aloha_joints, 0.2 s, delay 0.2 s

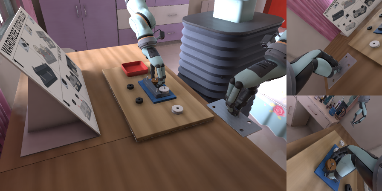R joints 89 22 -111 80 98 -16 0, 451 72 39, -1 0 -100, 20 98 0, 43, tips 12 12 104, 20 67 105, 6 67 105. L joints 26 86 -41 107 67 -34 39, 485 394 129, 10 -2 -99, -97 22 -10, 0, tips 13 -35 103, 20 -44 105, 5 -44 105. Torso joints 253. Base. Camera 838 569 392, -46 -69 -55, -83 56 0
[0.452, 1.493, -0.708, 1.868, 1.162, -0.600, 0.689, 0.00, 0.013, -0.035, 0.103, 0.020, -0.044, 0.105, 0.005, -0.044, 0.105, 1.560, 0.385, -1.938, 1.403, 1.706, -0.279, 0.004, 0.53, 0.012, 0.012, 0.104, 0.020, 0.067, 0.105, 0.006, 0.067, 0.105, 0.253, 0.000, 0.000, 0.000]

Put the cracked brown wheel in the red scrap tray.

[0.452, 1.493, -0.708, 1.868, 1.163, -0.601, 0.688, 0.00, 0.020, -0.075, 0.071, 0.013, -0.019, 0.089, 0.003, -0.021, 0.087, 1.559, 0.385, -1.941, 1.402, 1.700, -0.275, 0.006, 0.41, 0.013, 0.018, 0.104, 0.020, 0.062, 0.105, 0.006, 0.062, 0.105, 0.253, 0.000, 0.000, 0.000]
